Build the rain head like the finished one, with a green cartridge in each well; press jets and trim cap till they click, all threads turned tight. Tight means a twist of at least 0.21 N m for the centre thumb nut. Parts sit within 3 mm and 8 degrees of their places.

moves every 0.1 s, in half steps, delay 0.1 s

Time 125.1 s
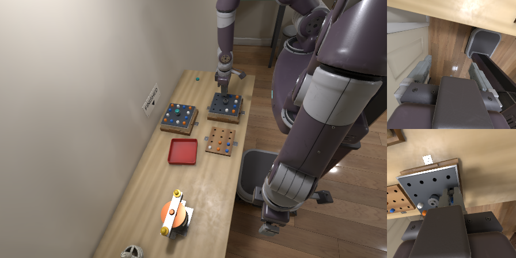C553 R520682437500600500531500595014e530556437 L532642281500600500527500596094e552526314

R500512500e502514500 Le500500498
R500510500e500512500
R502506502
hold
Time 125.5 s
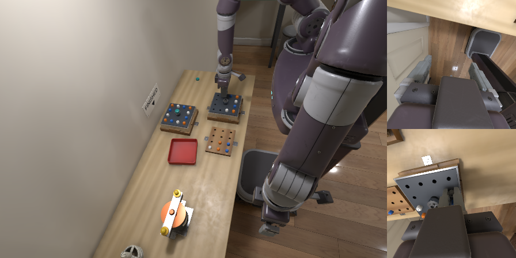C553 R520685437501600500531500595014e530558437 L532642281500600500527501596094e552526314

hold
R502500502500500500513
hold
hold
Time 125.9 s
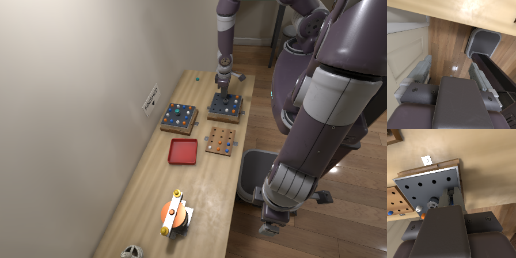C553 R520685437500600500531500595026e530558437 L532642281500600500527500596094e552526314

hold
R502496502
R502482500
R502466500
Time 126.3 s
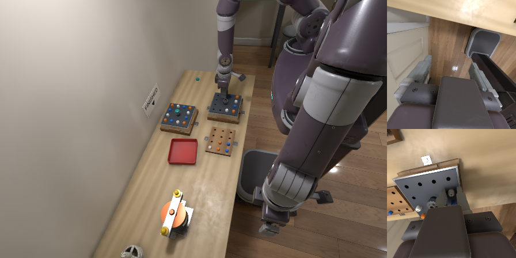C553 R520684437500600500531500595027e530557437 L532642281500600500527500596094e552526314

R501456496
R502456486
R502472455
R501490423
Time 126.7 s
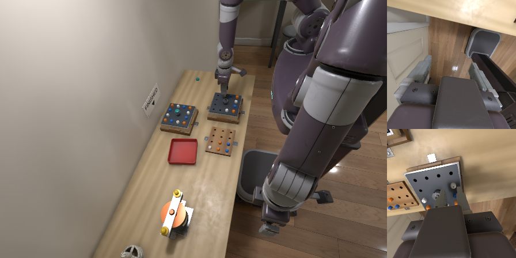C553 R520675432500600500531500595027e535550433 L532642282500600499527501596094e552526314

R499506403498500500500
R498516395
R499520391
R499520391498498500500
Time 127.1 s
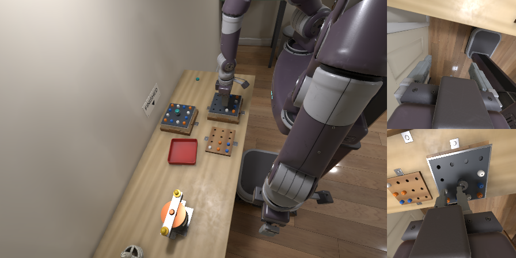C553 R519678410500600500531500595027e535553416 L532642281500600499527501596094e552526314

R501520390
R501522388
R499522389
R499522391
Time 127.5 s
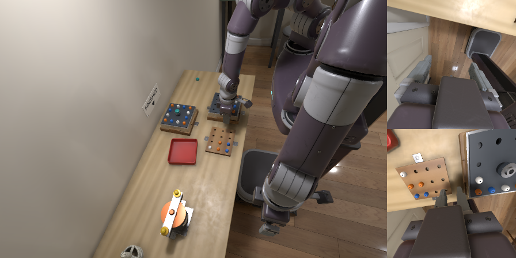C553 R519683386500600501530499595027e538559399 L532642281500600499527501596094e552526315

R501526398498498500500
R501532413
R500542443
R500550474
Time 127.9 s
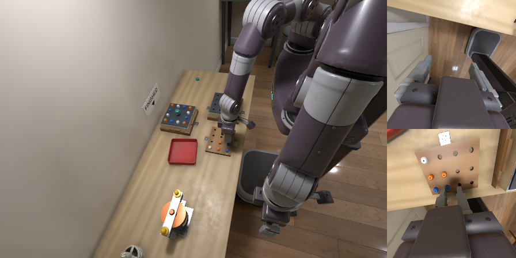C553 R519690368500600501529499596027e540569387 L532642281500600500527500596094e552526315

R501544492
R502528500
R502514502
hold
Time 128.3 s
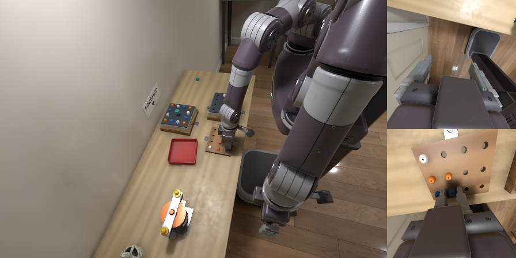C553 R519697367500600500529500596027e539575386 L532642281500600500527500596094e552526315

hold
R500498502500500500473
hold
R500500502
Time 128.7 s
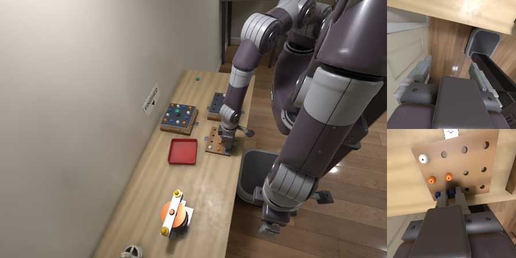C553 R519697367500600500529500596014e539575386 L532642281500600500527500596094e552526315

hold
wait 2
R502488500
R500476502
R499470516
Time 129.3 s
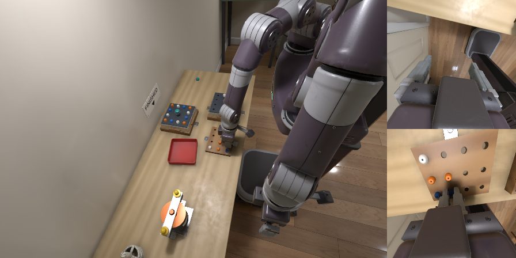C553 R519696367500600500529500596013e539573386 L532642281500600500527500596094e552526315

R496470537
R493470564
R489466591500502500500
R485466604
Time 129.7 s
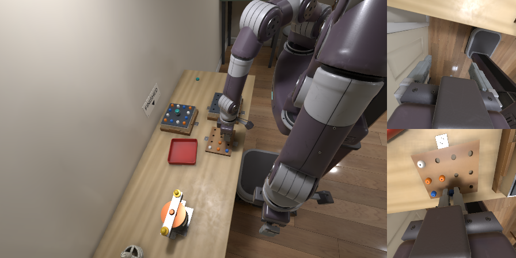C553 R517689377500600499529501596013e537565395 L532642281500600500527500596094e552526315

R486466608
R486468608
R487472604
R491480589502502500500
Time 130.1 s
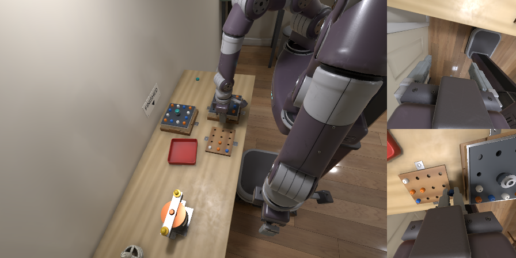C553 R514682400500600499530501595013e533557411 L532642281500600500527500596094e552526315

R492490570
R495504543
R499514518
hold
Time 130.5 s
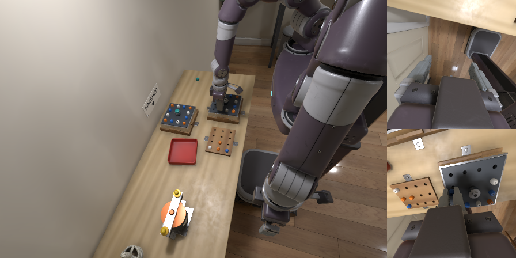C553 R512681412500600499531501595013e531557418 L532642282500600500527500596094e552526314

R502502502
R502500502
hold
hold
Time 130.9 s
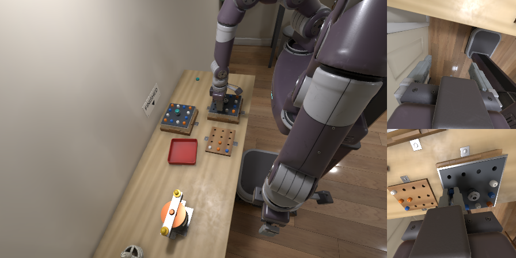C553 R512682412500600500531500595013e531558418 L532642281500600500527500596094e552526315

hold
hold
R502504502
R502508502
R502512502
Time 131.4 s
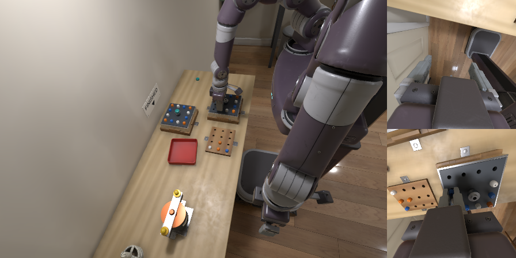C553 R512683412500600500531500595013e531559418 L532642281500600500527500596094e552526315

R502512502
hold
hold
hold
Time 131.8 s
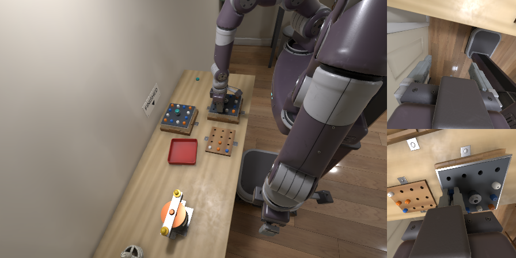C553 R513685412500600500531500595013e530560418 L532642281500600500527500596094e552526315

R502498502500500500513
hold
hold
hold
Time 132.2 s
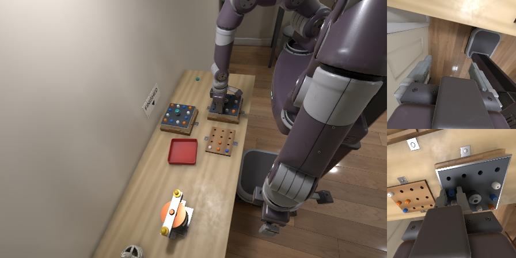C553 R513685412500600500531500595026e530560418 L532642281500600500527500596094e552526315

hold
R502484502
R502472500
R501474492
R500484478
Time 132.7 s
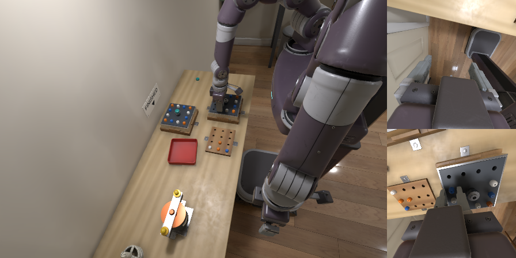C553 R512681411500600500531500595026e532557418 L532642281500600500527500596094e552526315

R497500446
R494514418
R495524399500498500500
R493528392
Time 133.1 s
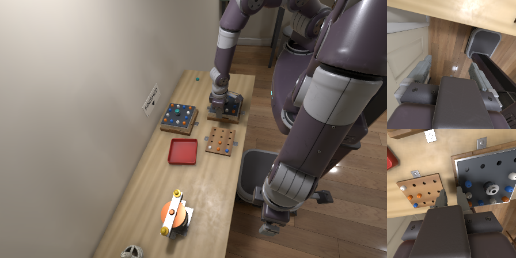C553 R511684395500600500530499595026e533561406 L532642281500600499527501596094e552526314

R493530392
R494532395
R496536417498498500500
R496538442
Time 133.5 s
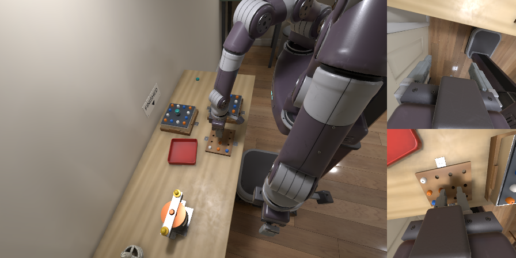C553 R509691374501600501529499596026e535571393 L532642281500600499527501596094e552526315

R499534470
R501526492
R502516500
hold
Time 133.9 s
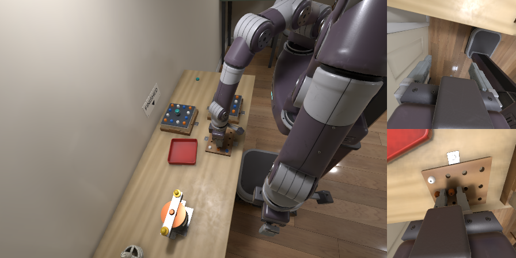C553 R509697370501600500529499596026e535577390 L532642281500600500527500596094e552526315

hold
R500498502498500502473
hold
R500500502500500500500
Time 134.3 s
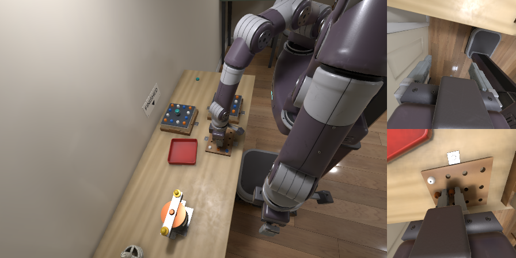C553 R509697370500600500529500596014e535577390 L532642281500600500527500596094e552526315

hold
hold
hold
R502484502
R503466508
